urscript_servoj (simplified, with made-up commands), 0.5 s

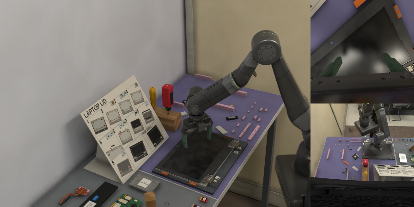R joints -83 38 88 0 54 55, 184 474 50, 0 -1 -100, 46 -89 1, 110. Torso joints 428. Base. Camera -1283 527 1142, 85 7 -52, 4 -100 -7
servoj([-1.4485, 0.6630, 1.5433, -0.0026, 0.9392, 0.9674])
rq_move(0)
set_torso([0.428])
set_base([0.000, 0.000, 0.0000])

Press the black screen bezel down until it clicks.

servoj([-1.3262, 0.7085, 1.4988, -0.0170, 0.9480, 0.8540])
set_base([0.000, 0.000, 0.0002])
